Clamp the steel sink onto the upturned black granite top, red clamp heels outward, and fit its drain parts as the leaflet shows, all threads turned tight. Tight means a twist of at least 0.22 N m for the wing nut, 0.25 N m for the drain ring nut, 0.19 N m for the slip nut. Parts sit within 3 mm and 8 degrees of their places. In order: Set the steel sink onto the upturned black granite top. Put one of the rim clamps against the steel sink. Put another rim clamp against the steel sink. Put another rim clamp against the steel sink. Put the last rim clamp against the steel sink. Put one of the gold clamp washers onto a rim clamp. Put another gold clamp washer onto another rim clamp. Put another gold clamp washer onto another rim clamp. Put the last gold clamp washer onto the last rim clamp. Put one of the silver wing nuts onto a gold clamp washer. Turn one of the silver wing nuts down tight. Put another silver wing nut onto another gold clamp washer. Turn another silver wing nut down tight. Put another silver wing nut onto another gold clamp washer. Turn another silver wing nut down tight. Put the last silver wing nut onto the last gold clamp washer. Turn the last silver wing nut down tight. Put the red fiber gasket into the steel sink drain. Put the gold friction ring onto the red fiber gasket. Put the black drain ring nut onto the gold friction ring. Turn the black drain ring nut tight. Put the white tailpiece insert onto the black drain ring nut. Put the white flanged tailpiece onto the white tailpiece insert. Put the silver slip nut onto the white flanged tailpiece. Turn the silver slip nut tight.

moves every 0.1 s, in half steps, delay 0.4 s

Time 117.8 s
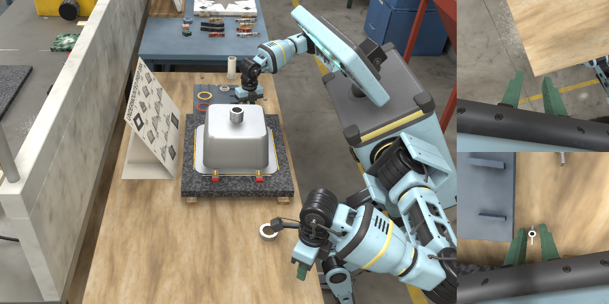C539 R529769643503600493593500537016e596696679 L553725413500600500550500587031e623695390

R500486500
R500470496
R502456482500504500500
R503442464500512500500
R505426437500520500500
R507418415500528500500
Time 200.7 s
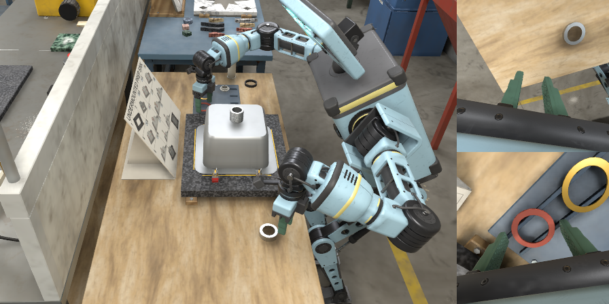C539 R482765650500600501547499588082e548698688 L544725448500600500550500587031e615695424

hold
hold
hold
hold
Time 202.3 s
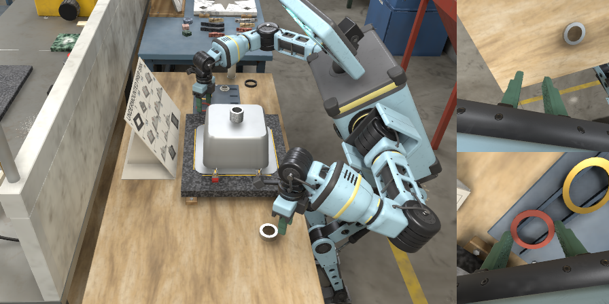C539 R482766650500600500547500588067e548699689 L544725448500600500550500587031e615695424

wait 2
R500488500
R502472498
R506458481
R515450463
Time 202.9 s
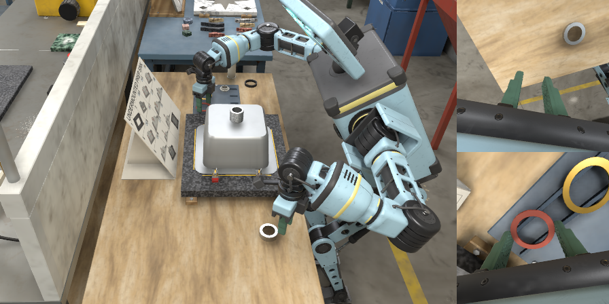C539 R482766650500600500547500588067e548699689 L544725448500600500550500587031e615695424

R523434442
R528418427
R530412423
R529412421
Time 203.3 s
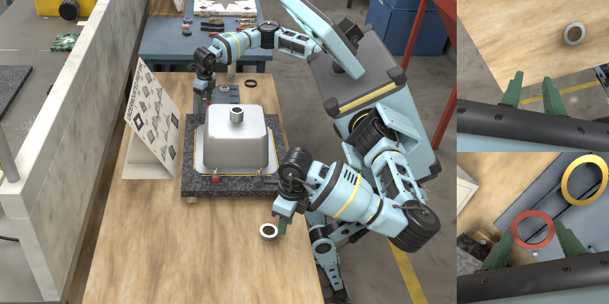C539 R483759647500600500547500588067e548697689 L544725448500600500550500587031e615695424

R529412421e481452465 Le500500502
R531412421
R533416419
R535424413
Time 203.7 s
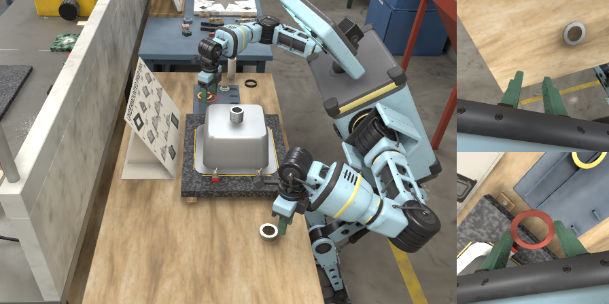C539 R489741632499600500547500588067e546690686 L544725448500600500550500587031e615695424

R536434405
R538444400
R539456396
R541468392e481466421
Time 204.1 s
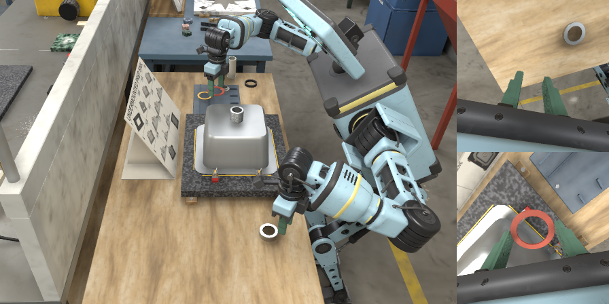C539 R496722614500600500547500588067e542680677 L544725448500600500550500587031e615695424

R541482392
R539492398
R533498417
R523500442
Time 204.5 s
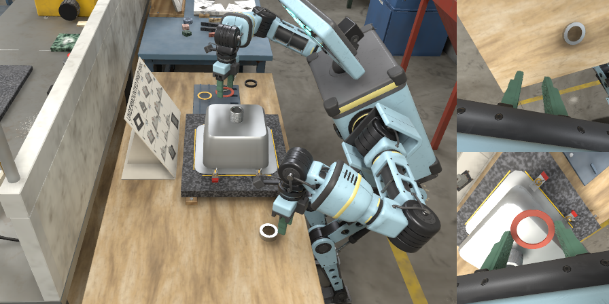C539 R505711591500600500547500588067e537672663 L544725448500600500550500587031e615695424

R512510471
R503520492
R500518500
hold
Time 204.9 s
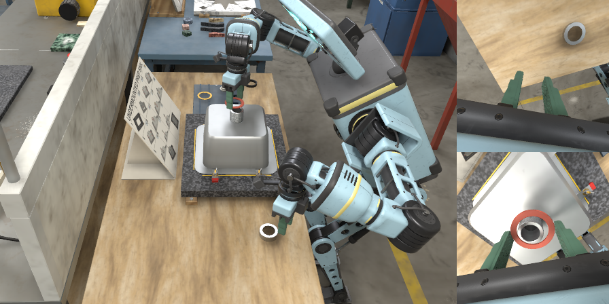C539 R513709571500600501547499588067e534668646 L544725447500600500550500587031e615695424

hold
hold
hold
R500502502
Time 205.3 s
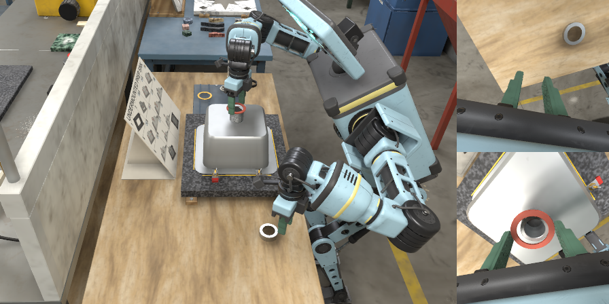C539 R514712569500600500547500588067e533669643 L544725448500600500550500587031e615695424

R502504502
R504504502
R502504502
R502508502
R500510500
R500510500
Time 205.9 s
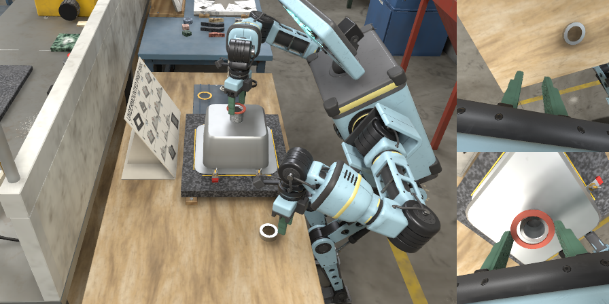C539 R514712569500600500547500588067e533669644 L544725448500600500550500587031e615695424

R500510500
R500510500
R500510500
R500510500
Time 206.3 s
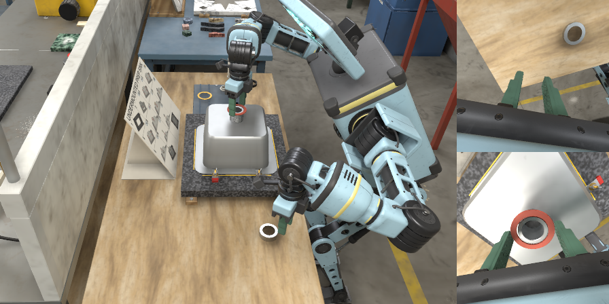C539 R515714569500600500547500588067e533670644 L544725448500600500550500587031e615695424

R500510500
R500510500
R500510500
R500510500
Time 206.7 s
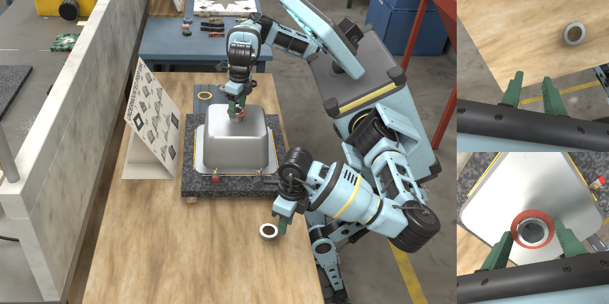C539 R515716569500600500547500588067e532671644 L544725448500600500550500587031e615695424

R500510500
R500510500
R500510500
R500510500
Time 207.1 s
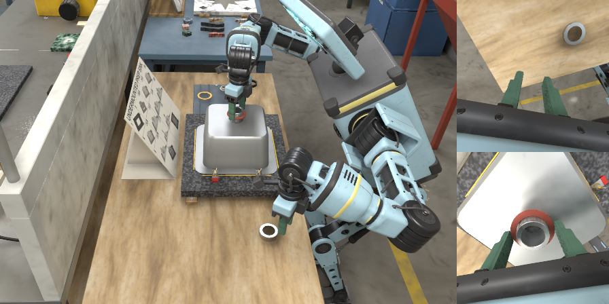C539 R515718569500600500547500588067e532672645 L544725448500600500550500587031e615695424

R500510500
R500510500
R500510500
R500510500
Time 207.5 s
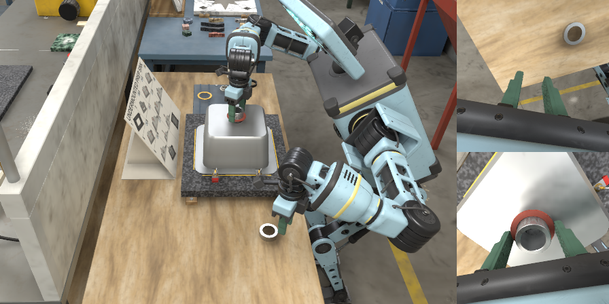C539 R515721569500600500547500588067e532673645 L544725448500600500550500587031e615695424

R500508500
hold
hold
hold
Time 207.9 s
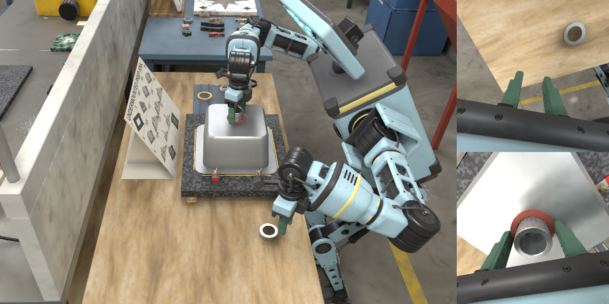C539 R515723569500600500547500588067e531674645 L544725448500600500550500587031e615695424

R500498500500502500513
hold
R500500500500500500500
hold
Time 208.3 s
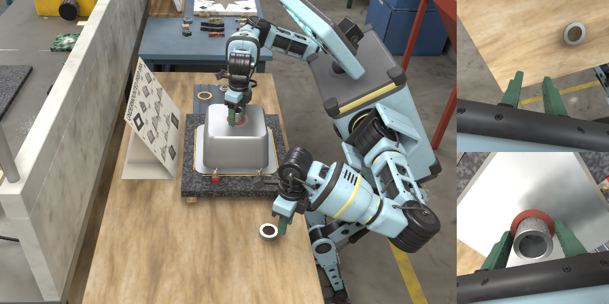C539 R515724569500600500547500588067e531675645 L544725448500600500550500587031e615695424

R500490500
R500474500
R500458498
R500446498
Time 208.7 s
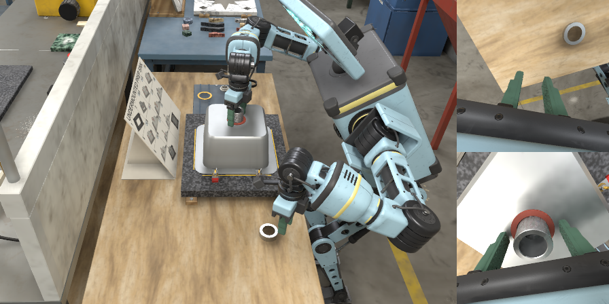C539 R515724569500600500548500588080e531675645 L544725448500600500550500587031e615695424

R492448525
R478458568
R469480601
R466502615e522510590
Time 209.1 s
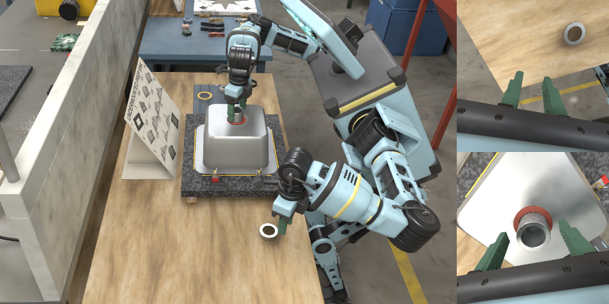C539 R515717569500600500548500588080e532672644 L544725448500600500550500587031e615695424

R466522615e526516590
R465534611
R465544609
R465550609
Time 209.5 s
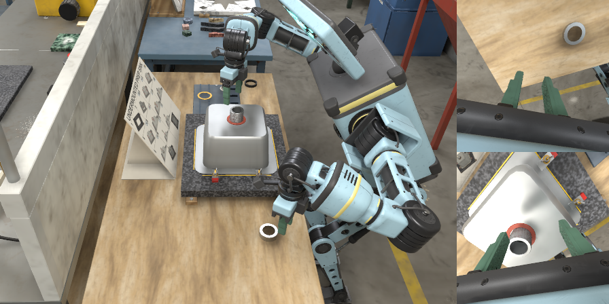C539 R509710585500600500548500588080e535670654 L544725448500600500550500587031e615695424

R467556607
R469560603
R469562601
R468564599
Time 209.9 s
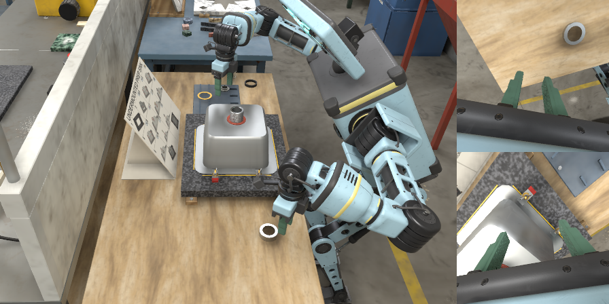C539 R501718610500600500548500588080e541675673 L544725448500600500550500587031e615695424

R469566601e529524540
R468564599e527524532
R468564599e520528524
R469566601
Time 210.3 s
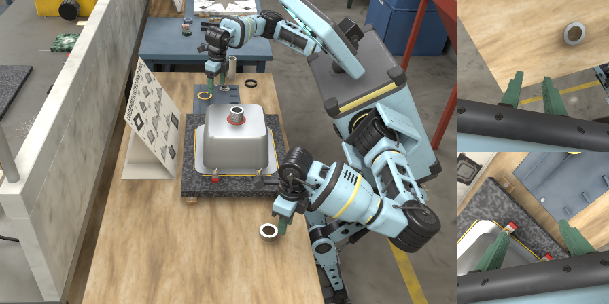C539 R494731633500600500547500588080e548684687 L544725448500600500550500587031e615695424

R470560597
R473556587
R478542566
R486528543
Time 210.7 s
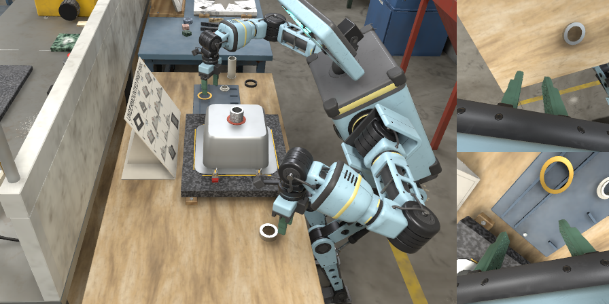C539 R487746655500600500548500588080e553690694 L544724448500600500550500587031e614695424

R492514523
R497506508
hold
hold
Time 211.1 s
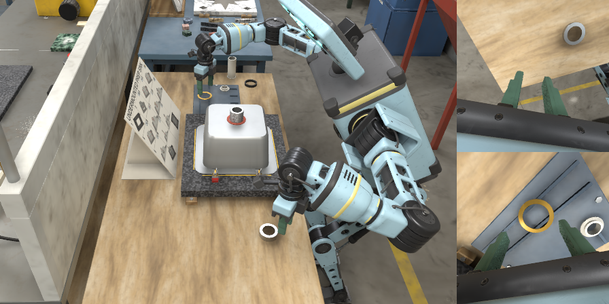C539 R482757672500600500548500588080e556696696 L544725448500600500550500587031e614695424

hold
R500500500
R500504500
R502508500
R502510500500500498500
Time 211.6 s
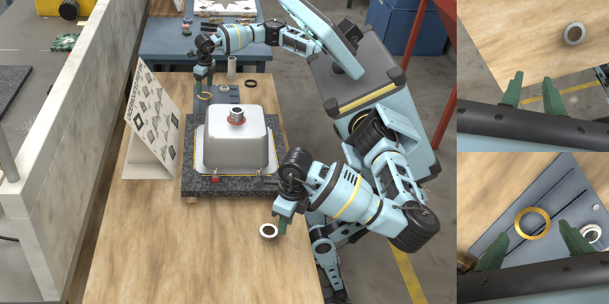C539 R481758674500600500548500588080e555697696 L544725448500600500550500587031e614695424

R500510500
R500510498
R502510498
R502510500
R500510500
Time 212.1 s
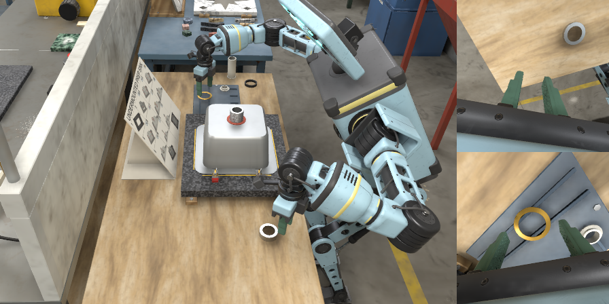C539 R481759674500600500548500588080e555697696 L544725448500600500550500587031e614695424

R500510500
R500508498
R500508500
R500510500
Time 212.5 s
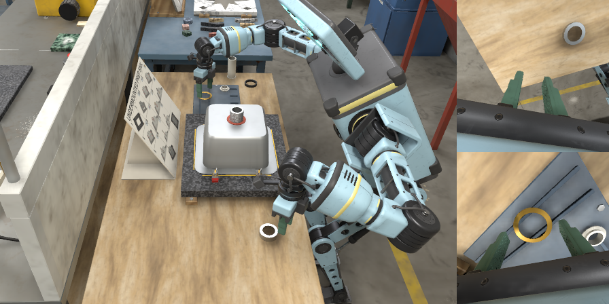C539 R481762673500600500548500588080e555698696 L544725448500600500550500587031e614695424

R500510500
R500510500
R500510500
R500510500
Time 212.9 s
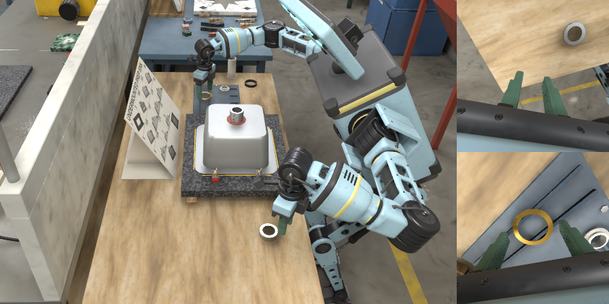C539 R481764673500600500548500588080e555699696 L544725448500600500550500587031e614695424

R500500500
hold
hold
hold
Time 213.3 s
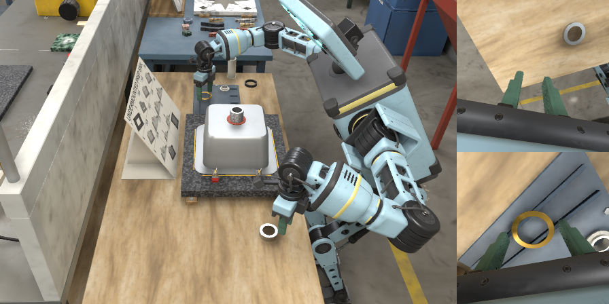C539 R481766673500600500548500588079e555700695 L544725448500600500550500587031e614695424

hold
hold
hold
R500502500500500500493
hold
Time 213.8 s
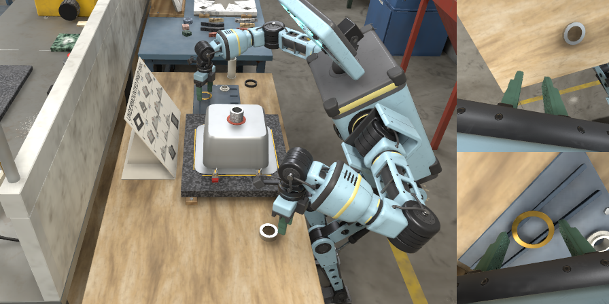C539 R481766673500600500548500588080e555700696 L544725448500600500550500587031e614695424

R500502502500500500493
hold
R502500502502500500493
hold
R500502500
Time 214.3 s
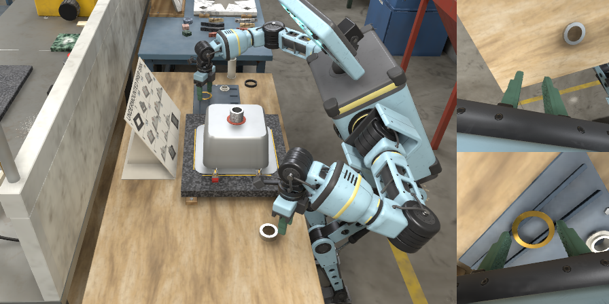C539 R481766673500600500548500588073e555700695 L544725448500600500550500587031e614695424

hold
R500502500500500500493
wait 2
R500488500
R500474496
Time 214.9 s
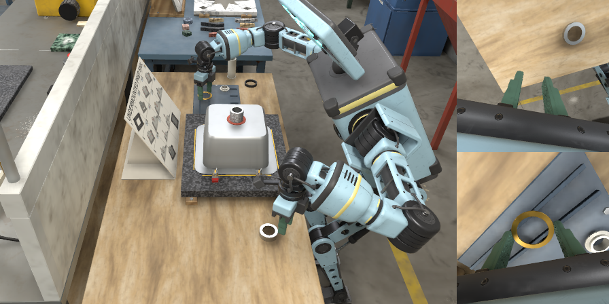C539 R481766673500600500548500588065e555700696 L544725448500600500550500587031e614695424

R506462475
R516458450
R522444426
R526434407
R530428401
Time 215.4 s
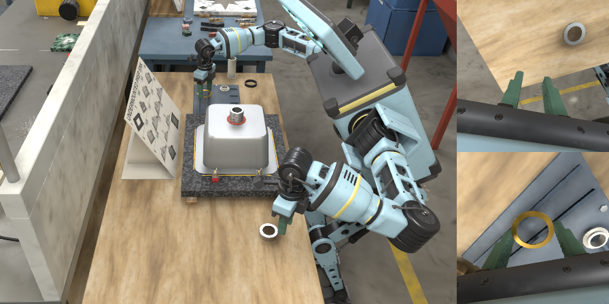C539 R481763673500600500548500588065e555699696 L544725448500600500550500587031e614695424

R532428401e478468478
R530430401e476464472
R530430401e473466468
R530428401e471466460
